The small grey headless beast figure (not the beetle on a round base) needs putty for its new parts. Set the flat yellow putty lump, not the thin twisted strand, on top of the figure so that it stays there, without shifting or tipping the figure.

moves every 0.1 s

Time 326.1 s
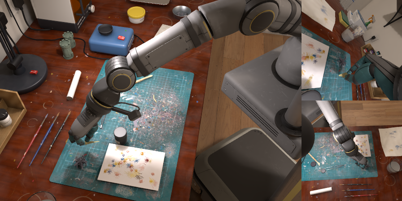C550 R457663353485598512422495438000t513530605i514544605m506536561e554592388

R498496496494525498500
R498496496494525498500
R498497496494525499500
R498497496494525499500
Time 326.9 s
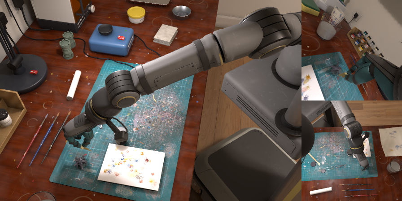C550 R456661350492600504401493485000t513531605i514544605m506536561e558598375

R498499495494525501500
R498499495494523502500
R499499495495520502500
R499499497496516502500
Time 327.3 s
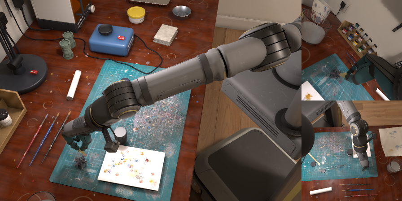C550 R455661347492600499401492514000t513531605i514544605m506536561e559603371

R500500498497512501500
hold
hold
hold
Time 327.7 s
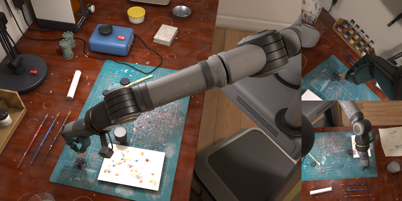C550 R455661346490600497403491524000t513531605i514544605m506536561e559606370

R500499501500501500500
hold
hold
hold
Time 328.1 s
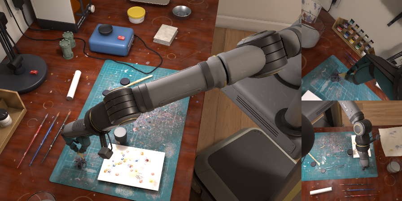C550 R455661346490600498404491525000t513531605i514544605m506536561e559607370

R500500501
R499501500500501499500
R499502499
R499502498500502499500
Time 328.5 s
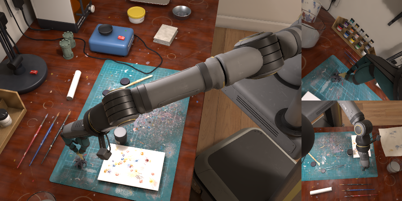C550 R454662346491600498404492526000t513531605i514544605m506536561e558608371

R499503498
R499503499
R500503499500501500500
R500503500500501500500
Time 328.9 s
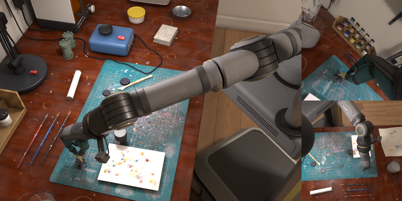C550 R454663345492600498404492527000t513531605i514544605m506536561e556611372

hold
R500501501
hold
hold
hold
